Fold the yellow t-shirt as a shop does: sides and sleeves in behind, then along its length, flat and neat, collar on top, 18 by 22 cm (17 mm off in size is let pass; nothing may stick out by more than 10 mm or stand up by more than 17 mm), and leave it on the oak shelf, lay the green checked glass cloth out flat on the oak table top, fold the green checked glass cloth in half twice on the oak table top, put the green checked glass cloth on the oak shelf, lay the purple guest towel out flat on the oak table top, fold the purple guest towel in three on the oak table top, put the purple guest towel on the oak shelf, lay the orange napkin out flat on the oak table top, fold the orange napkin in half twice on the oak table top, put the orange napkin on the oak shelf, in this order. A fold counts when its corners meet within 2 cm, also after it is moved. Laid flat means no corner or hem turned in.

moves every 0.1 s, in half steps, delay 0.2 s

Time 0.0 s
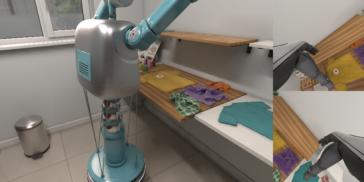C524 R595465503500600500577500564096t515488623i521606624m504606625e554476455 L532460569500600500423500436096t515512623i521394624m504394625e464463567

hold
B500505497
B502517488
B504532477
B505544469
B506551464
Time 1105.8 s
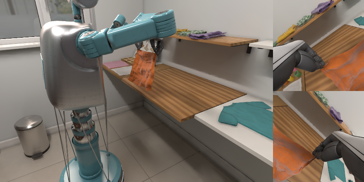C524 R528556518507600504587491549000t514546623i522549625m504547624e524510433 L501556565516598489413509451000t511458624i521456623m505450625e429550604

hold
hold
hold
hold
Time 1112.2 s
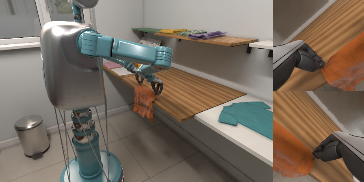C524 R530626520505600503587495550000t513547623i522549625m504548625e524547443 L502626568509599493413505450000t511458624i521456623m505450625e417568601

hold
hold
hold
R502500501 L503500502
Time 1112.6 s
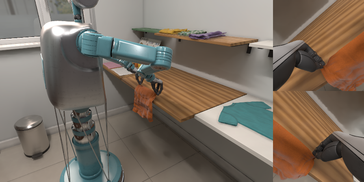C524 R530626520505600503587495550000t513547623i522549625m504548625e524547443 L502626568509599493413505450000t511458624i521456623m505450625e417568601

R507500504 L507500504
R514502508 L514500508501500498500
R521502512 L519502511503500499500
R524502514 L526502515
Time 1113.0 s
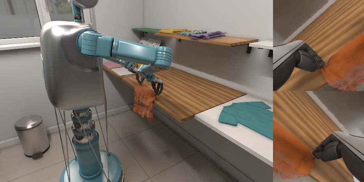C524 R531626521505600503587495550000t513547623i522549625m504548625e524547443 L503626568509599494413505450000t511458624i521456623m505450625e417568601

R528502516501500498500e500494516 L530502517
R531502518 L530504517503500499500
R531504518 L530504517
R530502517 L530502517503500499500
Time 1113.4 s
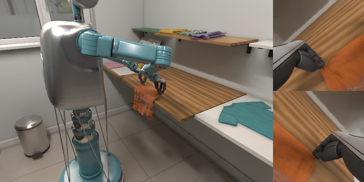C524 R536626524505600503587494550000t513547623i522549625m504548625e524546445 L509626572509599495413506450000t511458624i521456623m505450625e420568600

R530504517501500498500 L530502517
R531502518 L531502518503500499500e523490492
R530502517 L531504518
R530502517 L531502515
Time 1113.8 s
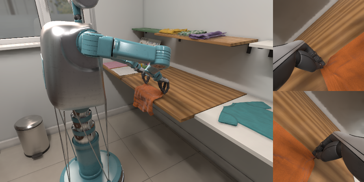C524 R543627527506600503587493550000t513547623i522549625m504548625e524546448 L515627575510599496413507450000t511458624i521456623m505450625e424567598

R530504517501500498500 L530502517503500499500
R531500518 L531500518
R531500518501500498500 L529500519
R531500518e495498520 L530500517501500498500
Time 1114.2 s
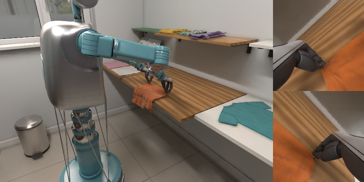C524 R549628531506600503586493550000t513547623i522549625m504548625e523547452 L522628579510599498413508451000t511458624i521456623m505450625e429566596

R530500517502500497500e496498523 L531500518
R530500517 L531500518501500498500
R530500517 L530500517
R530500517501500498500 L530500517501500498500
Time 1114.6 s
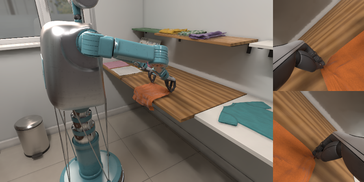C524 R556628535508600504586491550000t513547623i522549625m504548625e522547456 L529628583511599498414508451000t511458624i521456623m505450625e433565593

R530500517 L530500517
R528500516 L526500515502500497500
R524500514501500498500 L523500513
R516500509 L516500509
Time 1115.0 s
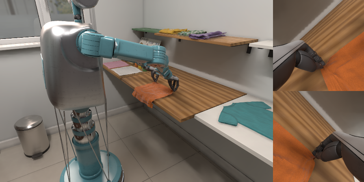C524 R562628539509600505586490550000t513547623i522549625m504548625e520548460 L535628586512599499414509451000t511458624i521456623m505450625e438564590

R509500505 L510500506
hold
hold
hold
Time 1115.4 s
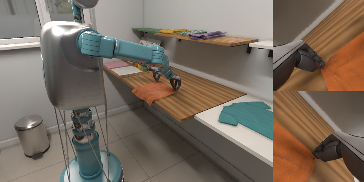C524 R565628540509599505586490550000t513547623i522549625m504548625e519549464 L538628588513599499414510451000t511458624i521456623m505450625e440564588

hold
hold
hold
hold
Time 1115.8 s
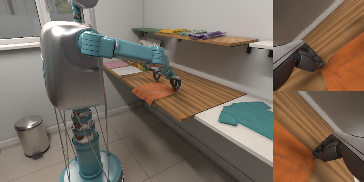C524 R565628540509599505586490550000t513547623i522549625m504548625e519549464 L538628588513599499414511451000t511458624i521456623m505450625e441564588

B504500500
B516500500
B531500500
R505506503 B544500500
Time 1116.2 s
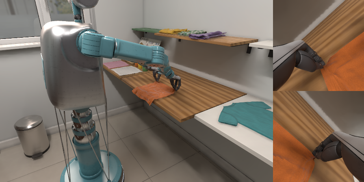C524 R566627541509599505586489550000t513547623i522549625m504548625e519549464 L539627589513599499414511451000t511458624i521456623m505450625e441564588

B552500500
B553500501
B548500501
B538500500
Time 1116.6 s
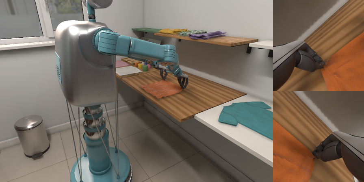C524 R584628551509599505586490550000t513547623i522549625m504548625e535549473 L556628599513599499414511451000t511458624i521456623m505450625e456564597

L498498499 B525500500
hold
hold
hold
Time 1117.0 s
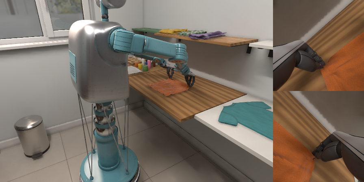C524 R597628559509599505586490550000t513547623i522549625m504548625e550549482 L570628607512599499414510450000t511458624i521456623m505450625e471564605

hold
hold
hold
hold
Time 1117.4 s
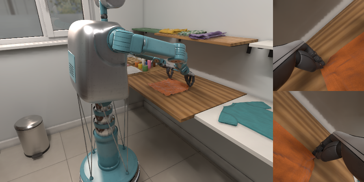C524 R596628558509599505586490550000t513547623i522549625m504548625e550549481 L569628606513599499414511450000t511458624i521456623m505450625e471564605

L500500500
R500502500 L500504500
R500506500 L500506500502500501500
R501508498 L500506500503500502500
